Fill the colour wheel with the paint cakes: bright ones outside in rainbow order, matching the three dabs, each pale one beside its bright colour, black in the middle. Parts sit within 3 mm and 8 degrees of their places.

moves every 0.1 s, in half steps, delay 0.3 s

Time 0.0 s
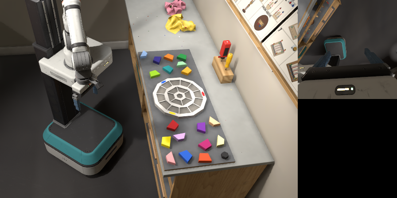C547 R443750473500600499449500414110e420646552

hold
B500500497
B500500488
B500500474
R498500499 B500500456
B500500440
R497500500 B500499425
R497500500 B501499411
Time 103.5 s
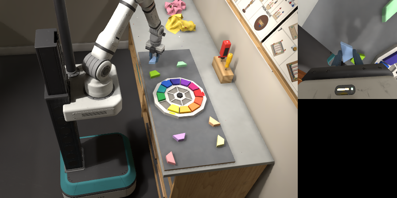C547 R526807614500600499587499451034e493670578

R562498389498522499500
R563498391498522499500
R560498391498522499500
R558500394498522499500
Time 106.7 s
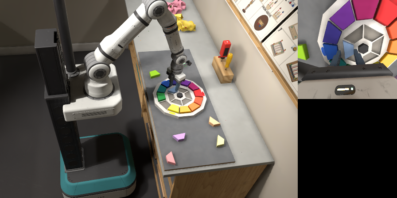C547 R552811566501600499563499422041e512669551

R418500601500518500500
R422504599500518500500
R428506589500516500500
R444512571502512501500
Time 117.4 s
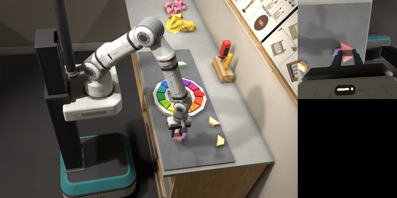C547 R553806478500600498403500477034e509667499

R536500626500502500500
R537502628500502500500
R537502628
R536502626501502498500
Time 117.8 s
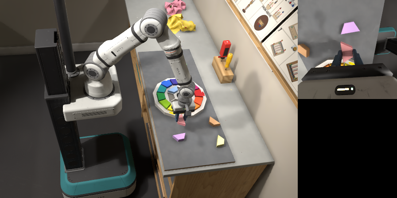C547 R560806503500600498402500479034e513667514

R536500626501502498500
R536500626
R535502621503502500500
R532506610
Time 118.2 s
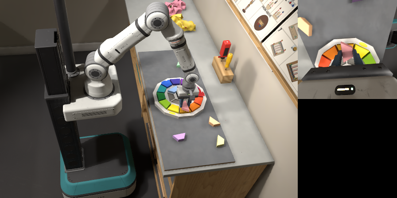C547 R568806529500600498402500481034e517669529

R524510585500502500500
R517512557500502500500
R509512529
R505508512
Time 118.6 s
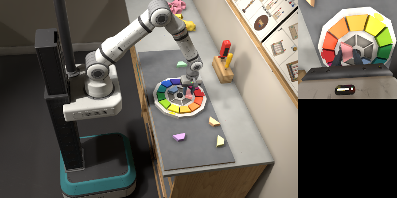C547 R573807549500600499402500481034e519673538

R502504504
hold
hold
hold
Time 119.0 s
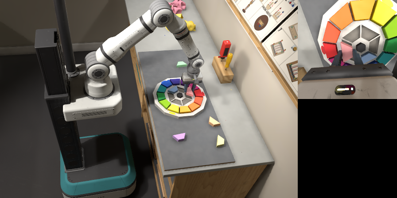C547 R575809555500600499402500482034e521676543

R498512499
R498526499
R498532499
R498528499500500500510
R498518499500500500507
R498512499500500500500
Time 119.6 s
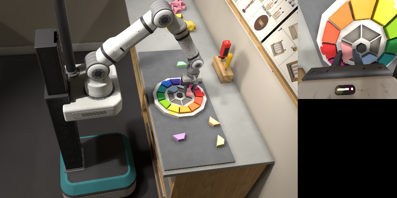C547 R575813555500600499402500482034e523678544

hold
hold
hold
hold
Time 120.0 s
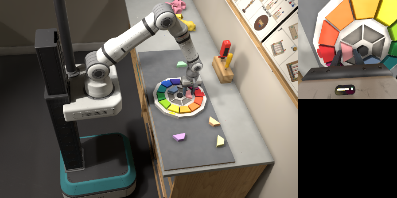C547 R575816555500600499402500482041e524680544

hold
R500484500
R501468498
R510464485500494500500
R522474466500486500508
R541484438500476500500
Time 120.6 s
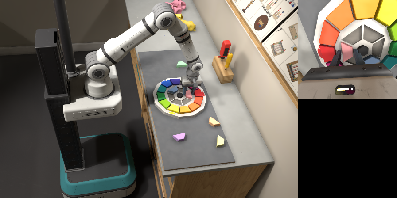C547 R575813555500600499402500482041e523678544

R555490418500468500500
R564494402500462500500
R568498397500460500500
R569498396500460500500
